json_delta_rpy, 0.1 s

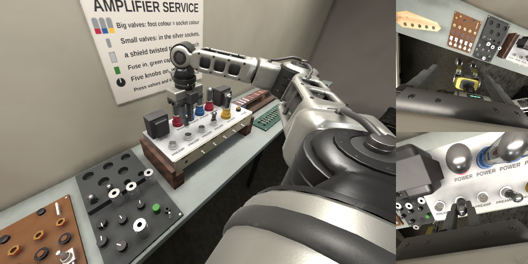R 435 -378 198, 0 1 -100, -10 -100 -1, 21. L 373 155 578, 0 0 -100, 0 -100 0, 110. Base. Head -48 38. Camera 98 -64 497, 53 -59 -61, -74 -67 0

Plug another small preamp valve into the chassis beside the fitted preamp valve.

{"right": {"position": {"x": -6.8, "y": -18.1, "z": 0.8}, "grip": 0.00}}
